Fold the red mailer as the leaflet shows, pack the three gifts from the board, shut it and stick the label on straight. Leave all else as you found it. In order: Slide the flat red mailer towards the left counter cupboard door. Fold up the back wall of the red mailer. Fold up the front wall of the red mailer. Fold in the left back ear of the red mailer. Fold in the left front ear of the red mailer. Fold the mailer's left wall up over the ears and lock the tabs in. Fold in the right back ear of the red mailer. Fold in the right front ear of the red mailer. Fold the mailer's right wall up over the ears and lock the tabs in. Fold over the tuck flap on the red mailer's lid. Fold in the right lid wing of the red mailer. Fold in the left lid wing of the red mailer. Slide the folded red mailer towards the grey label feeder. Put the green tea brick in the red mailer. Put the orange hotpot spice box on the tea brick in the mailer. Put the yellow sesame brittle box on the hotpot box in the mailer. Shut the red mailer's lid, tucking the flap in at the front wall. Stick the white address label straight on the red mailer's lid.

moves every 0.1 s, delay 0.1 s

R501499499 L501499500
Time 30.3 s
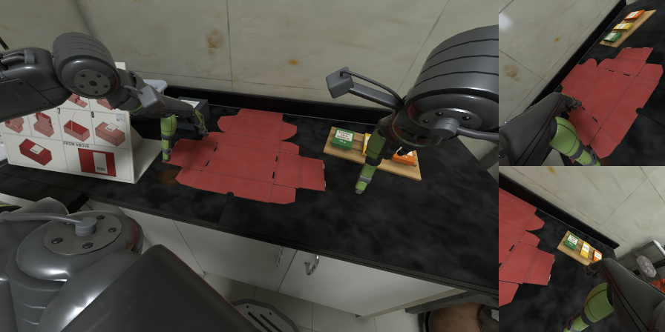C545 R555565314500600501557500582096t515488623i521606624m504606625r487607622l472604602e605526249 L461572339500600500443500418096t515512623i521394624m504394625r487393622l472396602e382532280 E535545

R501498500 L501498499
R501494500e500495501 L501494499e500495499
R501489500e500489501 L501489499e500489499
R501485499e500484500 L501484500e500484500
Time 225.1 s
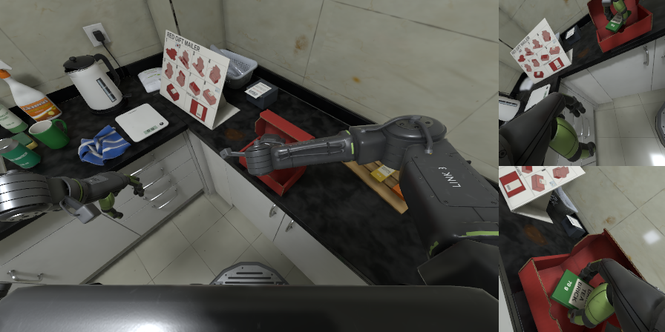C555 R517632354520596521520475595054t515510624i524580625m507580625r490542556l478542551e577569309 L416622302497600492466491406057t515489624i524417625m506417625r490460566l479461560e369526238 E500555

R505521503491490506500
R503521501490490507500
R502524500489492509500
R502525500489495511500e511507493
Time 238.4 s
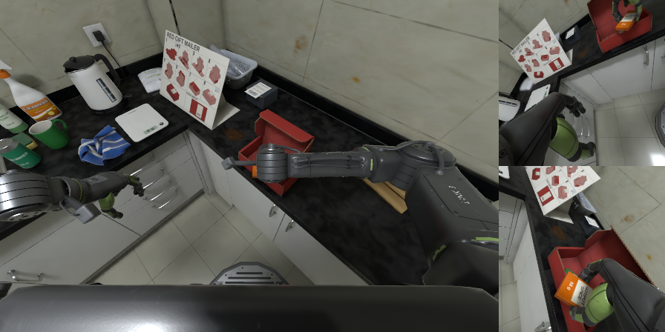C555 R512629340509599509510490599049t515515624i523579626m506579625r490543556l478542551e583579304 L416622302497600492466491406057t515489624i524417625m506417625r490460566l479461560e368526238 E500555

R505499527509509494500
R506501526509509494500
R510503522508507495500
R513507516505504497500e498499501
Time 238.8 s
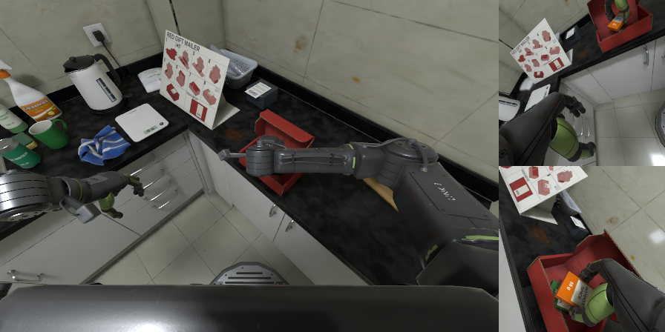C555 R515630351519596520520476595049t515515624i523579626m506579625r490543556l478542551e577580306 L416622302497600492466491406057t515489624i524417625m506417625r490460566l479461560e369526238 E500555

R512514511500499500500e506499498
R509519507495495503500
R506521503491493506500
R503521501490492509500
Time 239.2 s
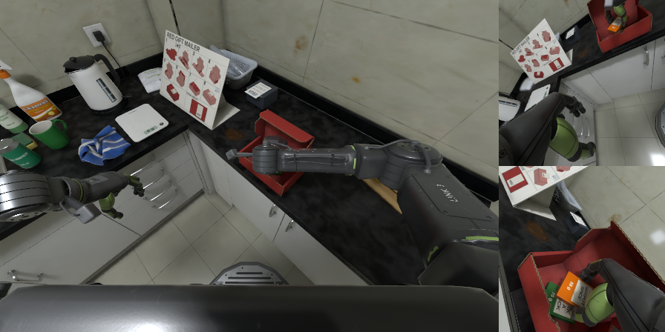C555 R519638355515598515516483597049t515515624i523579626m506579625r490543556l478542551e582581304 L416622302497600492466491406057t515489624i524417625m506417625r490460566l479461560e369526238 E500555

R502518501489493510500
R502515501490495510500
R502511500493498507500
R501508499497499504500
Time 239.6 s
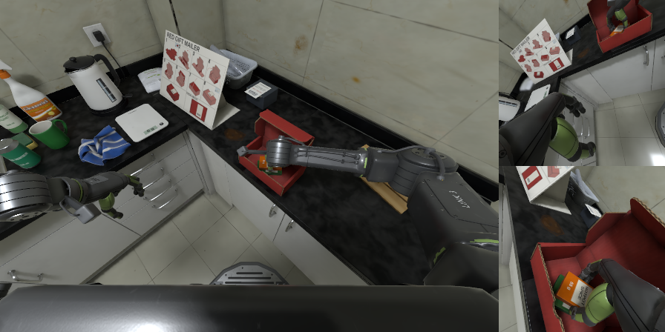C555 R518646355502600501510499600049t515515624i523579626m506579625r490543556l478542551e586582301 L416622302497600492466491406057t515489624i524417625m506417625r490460566l479461560e368526238 E500555

R501506499
R501506499500500501500
R501504499
hold
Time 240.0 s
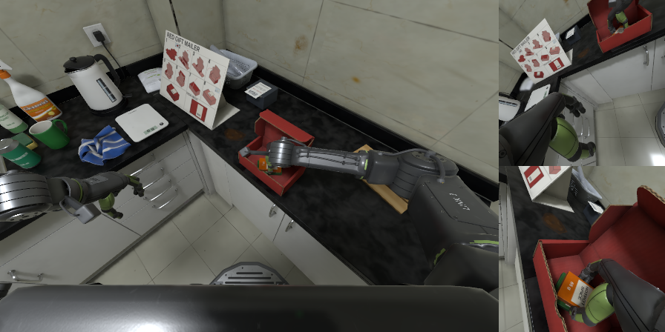C555 R518648355500600501509499600049t515515624i523579626m506579625r490543556l478542551e587583300 L416622302497600492466491406057t515489624i524417625m506417625r490460566l479461560e369526238 E500555

hold
R502501498t500516498i500492499m500493499e500497502
R502500498t500505500i500497500m500498500
Rt500499500i500501500m500501500
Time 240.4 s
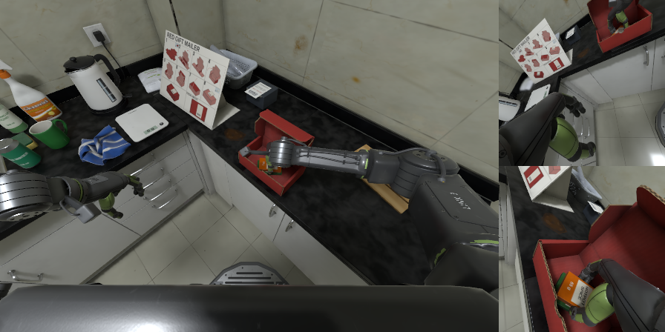C555 R519647355500600501510499600050t514514624i523579626m506579625r490543556l478542551e587582301 L416622302497600492466491406057t515489624i524417625m506417625r490460566l479461560e369526238 E500555

Rt500497500i500503500m500503500
Rt500496500i500505500m500505500
R501497499t500495500i500506500m500506500r500498503l501498502
R500488499503501497500i500503500m500503500r500497504l500499502
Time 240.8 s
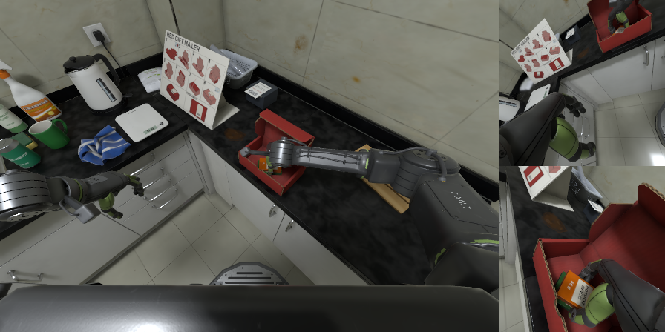C555 R519648355500600500510500600060t514510625i523584626m506585625r490543557l478541552e587582301 L416622302497600492466491406057t515489624i524417625m506417625r490460566l479461560e369526238 E500555

R500480498507502494500t501499500r500498507l500498505
R499479497509504491500l500500504
R499481497511506490500r500499503l500500502
R498479497511507491500r500500502l501500502
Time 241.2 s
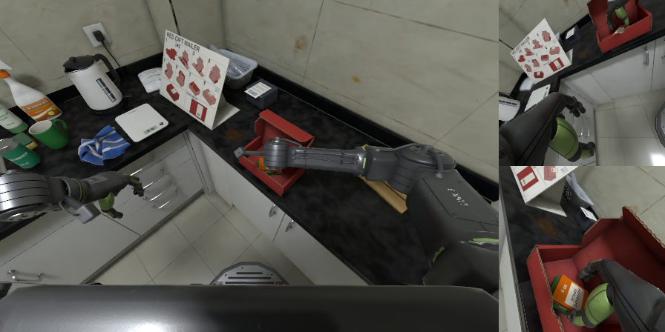C555 R519639355512598513514485598062t515509624i523585626m506586625r490540563l478540556e583581303 L416622302497600492466491406057t515489624i524417625m506417625r490460566l479461560e369526238 E500555

R497476495510508493500r500500502l500500502
R494478492506505496500r500500502l500500502e485494508
R490483487501501499500
R490489480496497503500r500500501
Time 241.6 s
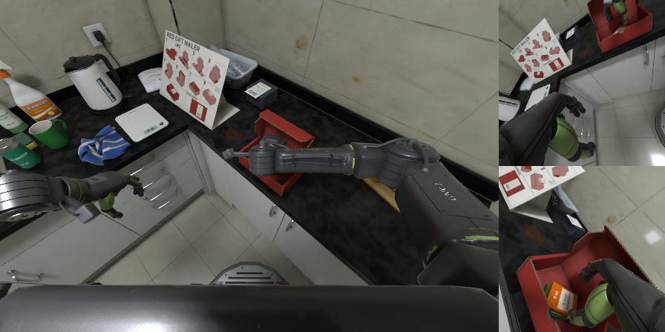C555 R516631352519596521520476595062t515509625i523585626m506586625r490540566l478540558e578579306 L416622302497600492466491406057t515489624i524417625m506417625r490460566l479461560e369526238 E500555

R490494474492493505500
R493497471490490506500l501499501
R495498471490490507500
R498499481494494505500
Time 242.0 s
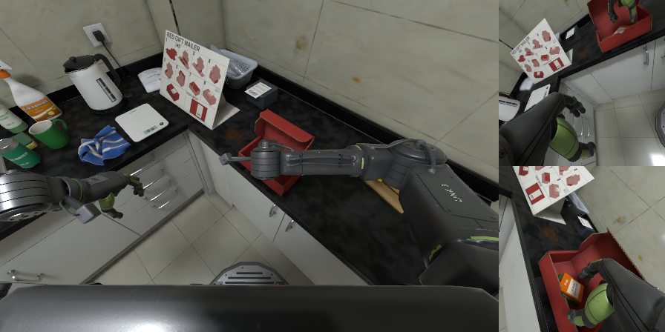C555 R512629340509599510509489599062t515509625i523585626m506586625r490540566l479539559e583580304 L416622302497600492466491406057t515489624i524417625m506417625r490460566l479461560e369526238 E500555

hold
hold
hold
R510499491495494498500t500499500i500501500m500501500e512491498
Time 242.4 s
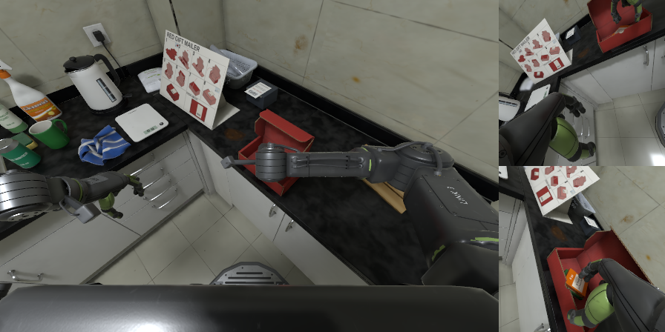C555 R511629338507599508508491599062t515509625i523585626m506586625r490540566l479539559e584580303 L416622302497600492466491406057t515489624i524417625m506417625r490460566l479461560e369526238 E500555

R520500483491488496500
R525500481490486495500
R524500480490486495500
R524499480490486496500
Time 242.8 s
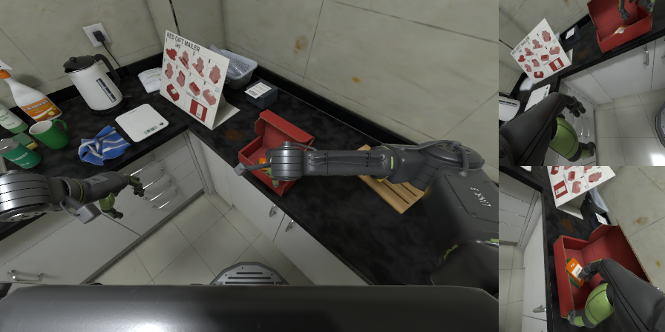C555 R520630331514599496488506599063t515508625i524586626m506586625r490540566l479539559e594575300 L416622302497600492466491406057t515489624i524417625m506417625r490460566l479461560e368526238 E500555

R524500480489486496500
R525500480489486496500
R526500481489487497500
R530500487490489498500
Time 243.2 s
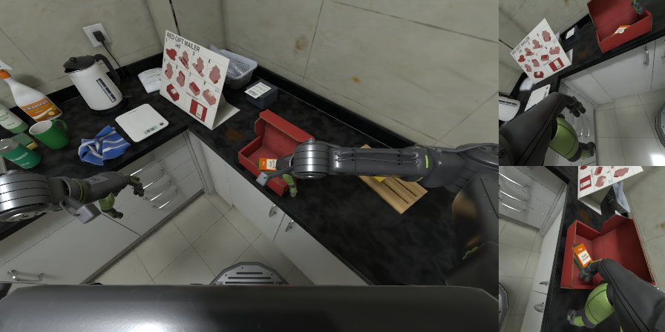C555 R531630322522596484469523592063t515508625i524586626m506586625r490540566l479539559e605570293 L416622302497600492466491406057t515489624i524417625m506417625r490460566l479461560e368526238 E500555

R535499495490490499500e526484479
R542499504490492499500e525481478
R546499511490494499500
R549499514491496502500
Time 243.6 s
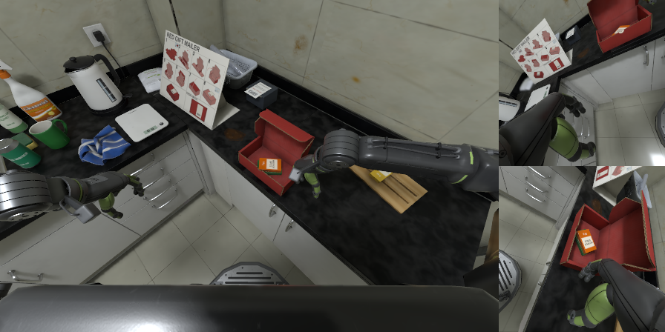C555 R549630323526592472459537583063t515508625i524586626m506586625r490540566l479539559e616563284 L416622302497600492466491406057t515489624i524417625m506417625r490460566l479461560e368526238 E500555

R551498515493497505500
R552498514495497506500
R551498513497498507500
R551498513499499508500
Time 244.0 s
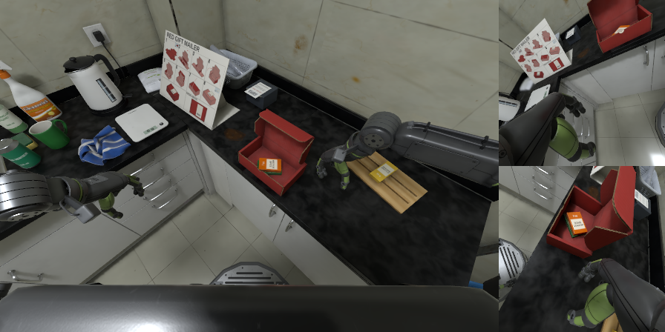C555 R570630329519592465453540578063t515508625i524586626m506586625r490540566l479539559e624560271 L416622302497600492466491406057t515489624i524417625m506417625r490460566l479461560e368526238 E500555

R552498514501499509500
R551498513504499509500
R551498512507500508500
R551497512509500507500
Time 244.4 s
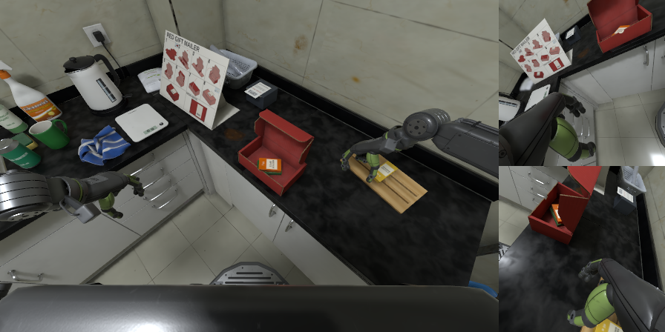C555 R592629335507595469447529580063t515508625i524586626m506586625r490540566l479539559e628559262 L416622302497600492466491406057t515489624i524417625m506417625r490460566l479461560e368526238 E500555

R551497512511500506500
R551498512513501504500
R551498511514501503500
R551498511515501501500
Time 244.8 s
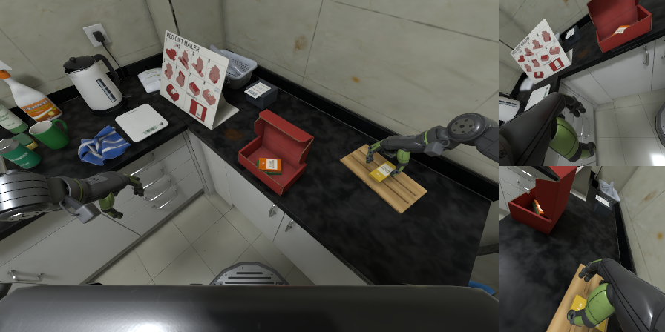C555 R614629341499599486447511584063t515508625i524586626m506586625r490540566l479539559e630559256 L416622302497600492466491406057t515489624i524417625m506417625r490460566l479461560e368526238 E500555

R547498511514501499500
R529498506509501499500e501497499
Re500498499
hold
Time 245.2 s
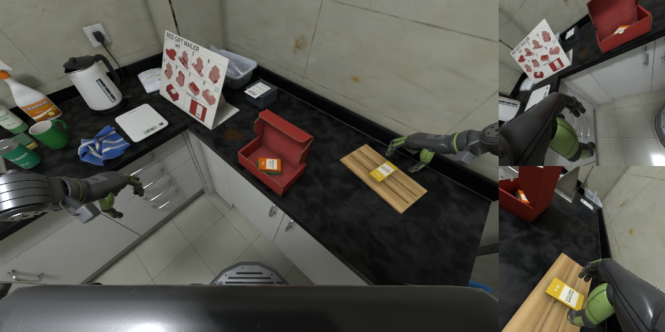C555 R627629344499600500448499585063t515508625i523586626m506586625r490540566l479539559e630559254 L416622302497600492466491406057t515489624i524417625m506417625r490460566l479461560e368526238 E500555

hold
hold
hold
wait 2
R499498499
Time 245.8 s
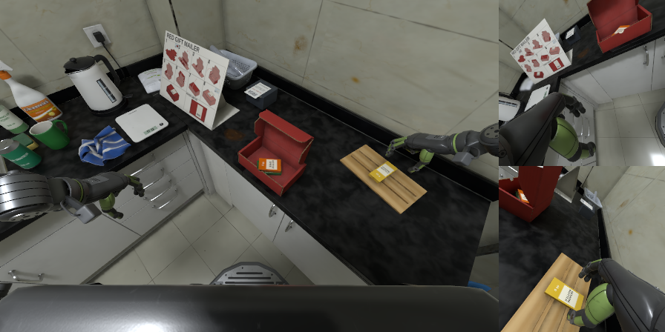C555 R627629344499600500448500585063t515508625i524586626m506586625r490540566l479539559e630559254 L416622302497600492466491406057t515489624i524417625m506417625r490460566l479461560e368526238 E500555

hold
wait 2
R498508501
R497518503500499500500
R497522504
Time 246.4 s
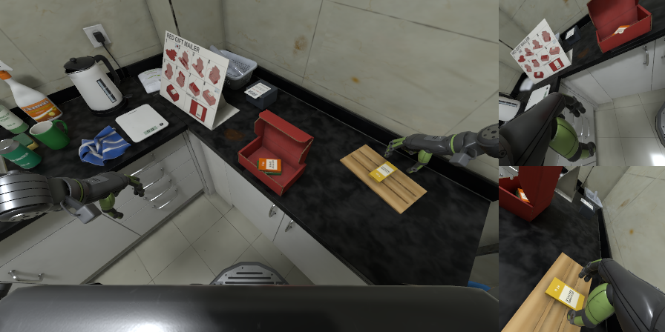C555 R627633345499600500447500585063t515508625i523586626m506586625r490540566l479539559e629561256 L416622302497600492466491406057t515489624i524417625m506417625r490460566l479461560e368526238 E500555

R498521504
R498521503
R498521502
R499521500e496507508
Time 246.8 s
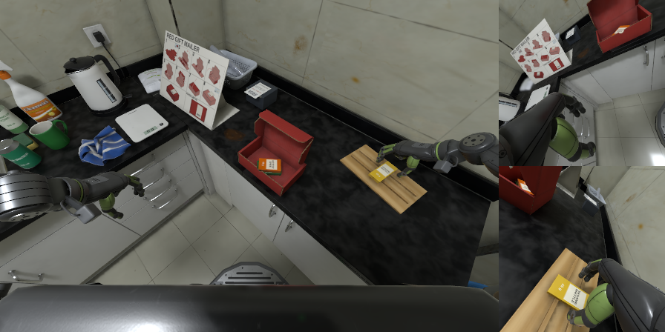C555 R626643346499600500447500585063t515508625i524586626m506586625r490540566l479539559e627566260 L416622302497600492466491406057t515489624i524417625m506417625r490460566l479461560e368526238 E500555

R500519499
R500511500
hold
hold
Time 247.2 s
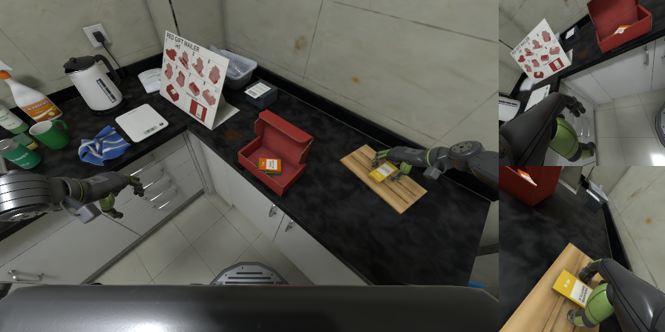C555 R626648347499600500447500585063t515508625i523586626m506586625r490540566l479539559e626567262 L416622302497600492466491406057t515489624i524417625m506417625r490460566l479461560e368526238 E500555

R499499499t500506500i500495500m500494500
Rt500512500i500489500m500488500
Ri500489500m500488500
Rt500500499i500500499m500499500
Rt500505499i500498499m500497499r500500499l500500499
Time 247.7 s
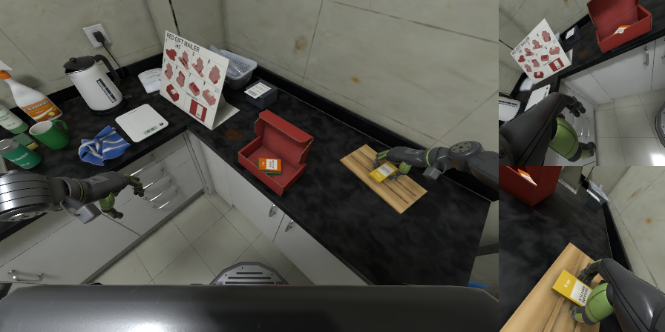C555 R626649347499600500447500585043t515518625i524576626m506576625r490540566l479539559e626567262 L416622302497600492466491406057t515489624i524417625m506417625r490460566l479461560e368526238 E500555

Rt501513498i500494499m500494498r500500497l500500498
Rt501521497i499489499m500490498l501500497
Rm500491498r500500497
Rt501519496i499490499m500489498r500500497l501501497
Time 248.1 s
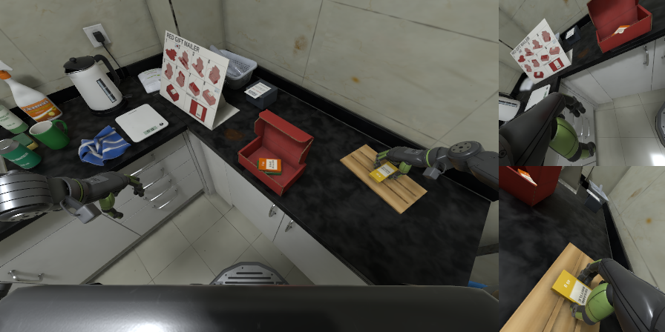C555 R626649347499600500447500585039t515520624i524575625m506575625r490540564l479539557e626567262 L416622302497600492466491406057t515489624i524417625m506417625r490460566l479461560e368526238 E500555

Ri499489498m500489497r500500497
Rr500500497l500500498
Ri499490498r500500497l500500498
hold
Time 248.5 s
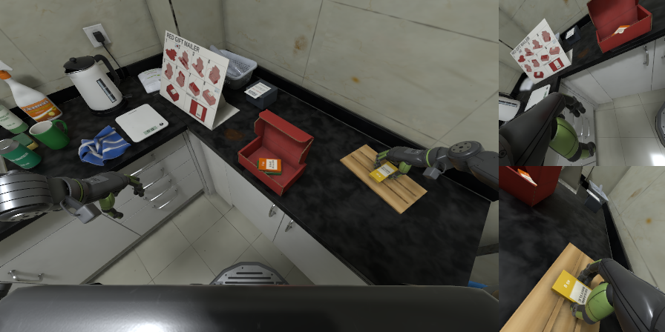C555 R626649347499600500447500585039t515520624i523575625m507574625r490540560l479540554e626567262 L416622302497600492466491406057t515489624i524417625m506417625r490460566l479461560e368526238 E500555

R500497499r500501498l500501498
R500487499
R499474498
R493463493r499501499l500501499
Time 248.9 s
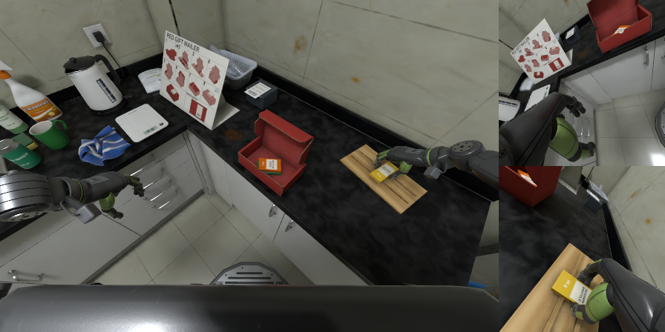C555 R626645346499600500447500585039t515520624i523575625m507574625r490540558l479541552e627565260 L416622302497600492466491406057t515489624i524417625m506417625r490460566l479461560e368526238 E500555

R486460488
R478468486500501500500
R470480486501503500500r500501499
R460491486501506500500
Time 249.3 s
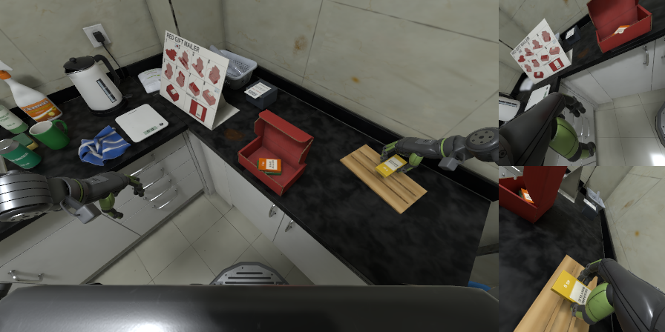C555 R619631342500600500448500585039t515520624i523575625m507574625r490541557l478542551e631557251 L416622302497600492466491406057t515489624i524417625m506417625r490460566l479461560e368526238 E500555

R454497485500507500500
R449499484500508500500
R448500484501508500500
R448500484501508500500
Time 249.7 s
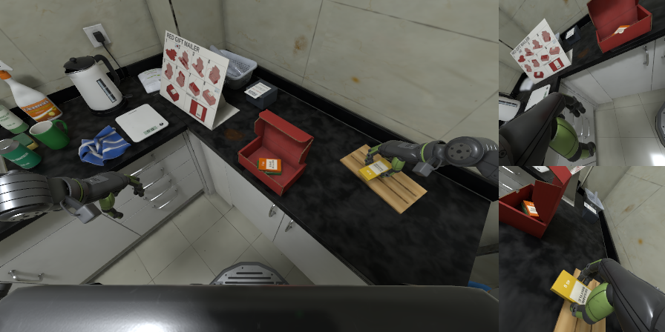C555 R599630336501600501457499590039t515520624i523575625m507574625r490542556l478542551e632555246 L416622302497600492466491406057t515489624i524417625m506417625r490460566l479461560e368526238 E500555

R449500484501508500500
R450500484501508500500
R450500485501508500500
R451500486501508499500e494513524
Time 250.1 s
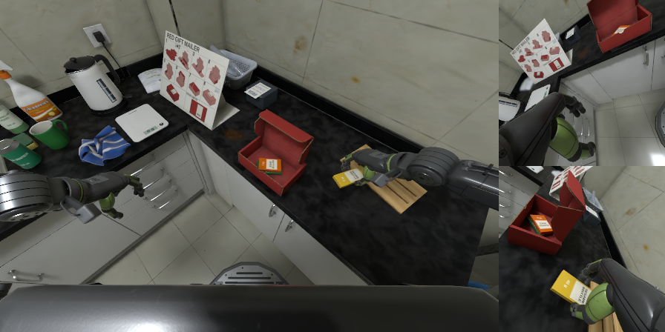C555 R577630330502600503468497595039t515520624i523575625m507574625r490542556l478542551e631559250 L416622302497600492466491406057t515489624i524417625m506417625r490460566l479461560e368526238 E500555

R451500485501508499500e491515530
R451499486501508500500e487521534
R450500486501508500500
R450500488501508499500
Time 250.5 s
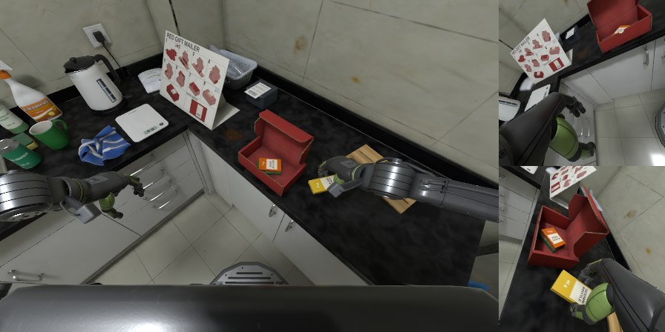C555 R555630324503600505479496598039t515520624i523575625m507574625r490542556l478542551e625567265 L416622302497600492466491406057t515489624i524417625m506417625r490460566l479461560e368526238 E500555

R450499492501508499500
R451499501501509499500
R452500510501509499500e449527549
R455499520501508499500
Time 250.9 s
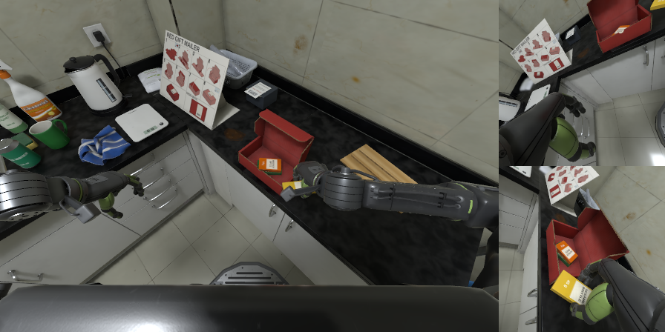C555 R533630322504600506492494600039t515520624i523575625m507574625r490542556l478542551e607581285 L416622302497600492466491406057t515489624i524417625m506417625r490460566l479461560e368526238 E500555

R458498528501508499500
R460498531501508499500
R463497530501507500500
R478497518501504500500
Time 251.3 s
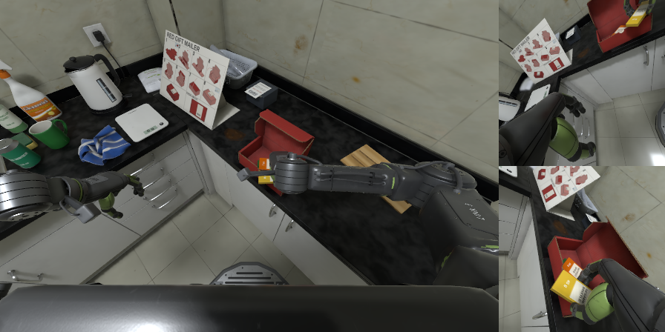C555 R515630334507600507504493600039t515520624i523575625m507574625r490542556l478542551e586587299 L416622302497600492466491406057t515489624i524417625m506417625r490460566l479461560e369526238 E500555

R493498505
hold
hold
Rt502519495r500501499
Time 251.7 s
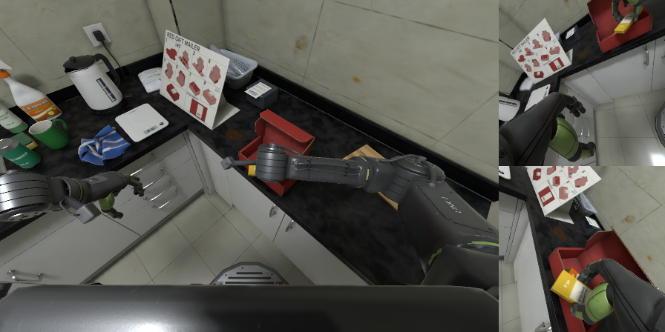C555 R511629337507599507507492599039t515520624i523575625m507574625r490542556l478542551e584587300 L416622302497600492466491406057t515489624i524417625m506417625r490460566l479461560e369526238 E500555

hold
R501500500
R502500500
hold
